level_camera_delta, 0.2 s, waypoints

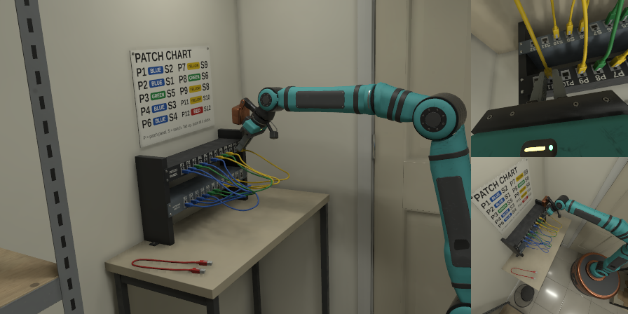R 1 368 1716, -53 79 32, -52 -1 -85, 13. Camera 599, -1 23 97, 100 6 0

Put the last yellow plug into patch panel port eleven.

R495500503500500500487
